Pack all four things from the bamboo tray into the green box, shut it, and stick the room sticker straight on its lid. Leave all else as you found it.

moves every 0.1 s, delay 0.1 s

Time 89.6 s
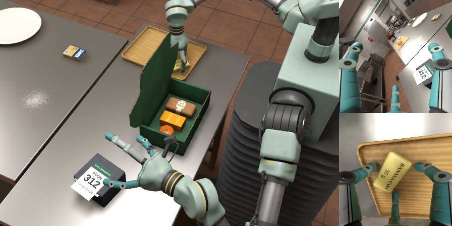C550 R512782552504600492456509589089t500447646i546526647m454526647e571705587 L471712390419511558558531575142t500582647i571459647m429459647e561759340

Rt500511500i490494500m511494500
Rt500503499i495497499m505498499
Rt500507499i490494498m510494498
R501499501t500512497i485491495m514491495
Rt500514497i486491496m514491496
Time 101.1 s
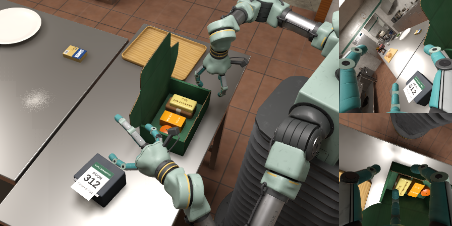C550 R543753495500600502444501417073t500456647i539522646m461522647e586708548 L475717408436511576575531559127t500572647i562464647m438464647e551762337

R484451540481473525500 L497547564498502501500t500495500i490506500m510506500e490536543
R481451541482473527500 L494532562493510501500t500495500i490505500m510505500e474508526
R477453541484474529500t500499500 L493517556486519502500t500494500i490505500m510505500e459476507
R471456539485475531500 L492501546480527503500t500493500i490505500m510505500e446446490
R466460537487476532500 L492490539478532504500t500492500i490506500m510506500
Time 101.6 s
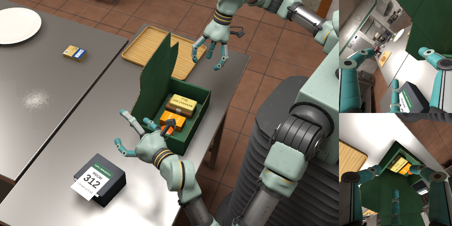C550 R536736508474593474480468407069t500457647i537521646m463521646e602710562 L474733431441515580578534552099t500562647i548472647m452472647e547771348

R461466534488477533500 L492481533479534505500t500491500i496502500m504502500
R458472532490479534500 L493475529481534506500t500491500i496503500m504503500
R457478527491482532500 L494471523484532506500t500491500i497502500m503502500
R458483523493485531500 L495470517486530505500t500495500i499501500m501501500
R460486519494488528500 L496470513488527505500t500494499i488507498m512507498e457463535
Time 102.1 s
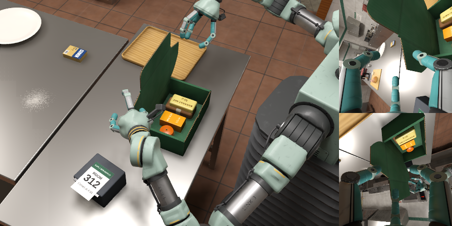C550 R520723520451571449523455414070t500457647i537521646m463521646e607718565 L471728445476535591588548505077t500549647i539478647m461478647e525744345

R464490515495490526500 L497472510491525504500t500498500i499501500m501501500e461481545
R468492512496492523500 L498475510493523504500t500492499i491505498m509505498e465489548
R477496508497494517500 L500481508495517503500t500499500i504497500m496497500
hold
R496498502
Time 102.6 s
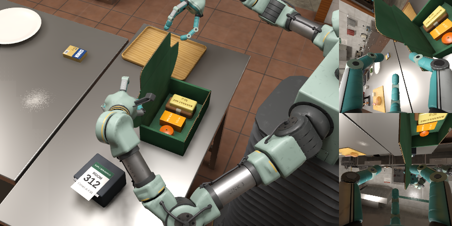C550 R506719526440550437549461422070t500457647i537521646m463521646e602724561 L470720449504546589581550471060t500541646i532482646m468482646e511733358

Lt500501500
hold
hold
hold
hold
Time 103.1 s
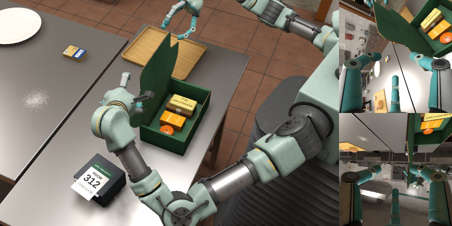C550 R504718526439547436552463423070t500457647i537521646m463521646e602725560 L470718449506547588580551467069t500543646i537478646m463478646e510732360

L502498500
L503497500
hold
L503497500
hold
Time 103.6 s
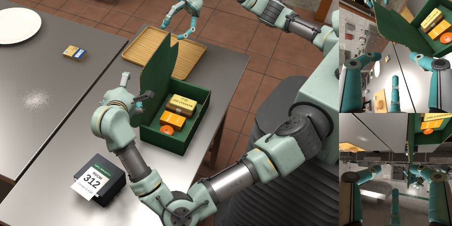C550 R504718526439547436552463423070t500457647i537521646m463521646e602725560 L470718449506547588580551467069t500543646i537478646m463478646e510732360

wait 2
R499501494 L504501506
R496504487 L507504513
R491509477 L512508524
R487512470 L515512532
R485514465502498502500 L517513537500501502500
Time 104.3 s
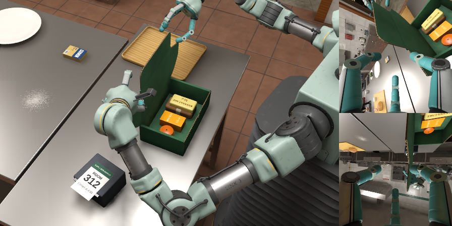C550 R502720522439547436552463423070t500457647i537521646m463521646e601726559 L472720453506547588580551467069t500543646i537478646m463478646e509733361

R487512466505496505500 L518513537500502505500
R493506471511492511500 L518506529501507514500
R499499479516488517500 L516500519502511522500e497515519
R504495485520484522500 L515495510502515529500e498514517
R506493488522483524500 L514493505502517532500
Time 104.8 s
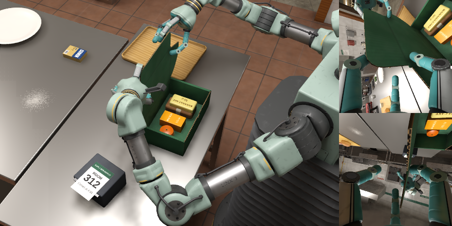C550 R498724511439547436561477424070t500457647i537521646m463521646e596729555 L478723465506547588569561462069t500543646i537478646m463478646e508738368

R507494489523482525500 L514494504502518534500
R508496489523482525500i499499500m500501500 L514496503502518534500
R509499489523482525500 L514499502502518534500
R509502489523482525500m501502500 L514501501502518534500i502502501
R510504489524484525500i499496500m501503500e504507502 L515504501502517535500e503518512
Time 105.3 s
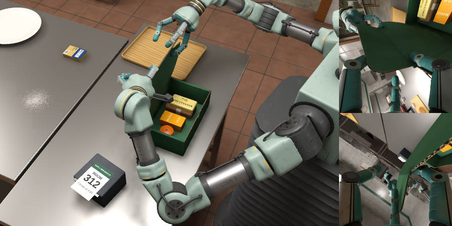C550 R501722507439547436579524443071t500457647i537524646m462520646e597728556 L483722466506547588523585453070t500543646i536477646m463478646e508743373

R510507489525485525500i499496500 L515506501501516536500t500499501e504519512
R510509489526488525500i500495501 L515508501501513537500e507523511
R510510489527489525500m501503500 L516509501500511537500i502503500e508523509
R511511489528492525500i503496501 L516510501499508538500t500501500e510524508
R511512489529494524500m501505501 L515512501498506538500e511525508
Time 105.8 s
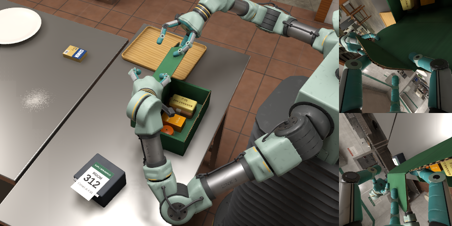C550 R504724504435548440574559468067t500457647i533522647m464518646e600730558 L488724466501547588479586454067t500541647i535478647m463478646e510749375

R511512492529496523500i506496500m500506501 L513511499497504537500t500502500i505502500e511524506
R512509498526497520500m500507501 L510509495497503534500e511521503
R517502514519496514500i507498501m500507501 L503501481497504524500t500503500i505502500e509510490
R521493530511495507500i507499501m500507501 L494492466498505514500t500502500e507496477
R523483546503496498500i506500500 L484482454496504501500e500474465
